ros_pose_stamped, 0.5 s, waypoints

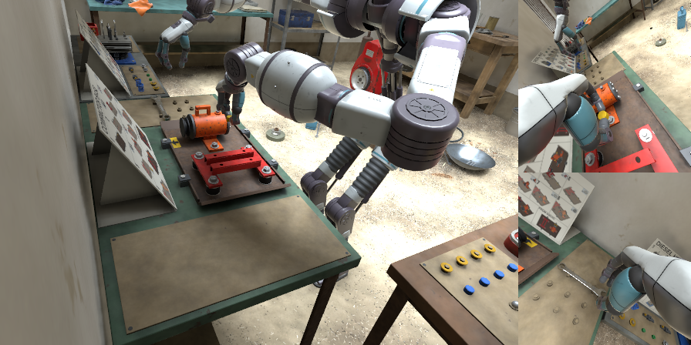R 647 -460 174, 0 0 -100, 100 8 0, 32, tips 21 32 153, 33 84 155, 9 84 154. L 591 -18 135, 0 0 -100, -3 100 0, 8, tips 25 -37 133, 27 -75 135, 9 -55 81. Base. Camera 979 856 608, -42 -70 -57, -89 44 12
right_pose: {position: {x: 0.6468, y: -0.4597, z: 0.1745}, orientation: {x: 0.678, y: 0.735, z: -0.001, w: 0.000}}
right_gripper: {position: 0.0320}
right_thumb: {thumb_x: 0.0214, thumb_y: 0.0317, thumb_z: 0.1529}
right_index: {index_x: 0.0335, index_y: 0.0839, index_z: 0.1545}
right_middle: {middle_x: 0.0093, middle_y: 0.0844, middle_z: 0.1544}
left_pose: {position: {x: 0.5914, y: -0.0181, z: 0.1352}, orientation: {x: -0.017, y: 1.000, z: 0.001, w: 0.000}}
left_gripper: {position: 0.0077}
left_thumb: {thumb_x: 0.0245, thumb_y: -0.0371, thumb_z: 0.1329}
left_index: {index_x: 0.0265, index_y: -0.0750, index_z: 0.1353}
left_middle: {middle_x: 0.0087, middle_y: -0.0554, middle_z: 0.0807}
base: {forward: 0.0000, left: 0.0000, turn_left: 0.000}

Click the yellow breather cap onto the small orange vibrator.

right_pose: {position: {x: 0.6468, y: -0.4599, z: 0.1746}, orientation: {x: 0.677, y: 0.736, z: 0.000, w: 0.000}}
right_thumb: {thumb_x: 0.0215, thumb_y: 0.0318, thumb_z: 0.1529}
right_middle: {middle_x: 0.0093, middle_y: 0.0838, middle_z: 0.1544}
left_pose: {position: {x: 0.5840, y: -0.1254, z: 0.1542}, orientation: {x: 0.059, y: 0.998, z: -0.001, w: -0.001}}
left_gripper: {position: 0.0000}
left_thumb: {thumb_x: 0.0242, thumb_y: -0.0404, thumb_z: 0.1320}
left_index: {index_x: 0.0266, index_y: -0.0716, index_z: 0.1340}
left_middle: {middle_x: 0.0087, middle_y: -0.0554, middle_z: 0.0806}
base: {forward: 0.0001, left: 0.0001, turn_left: 0.000}
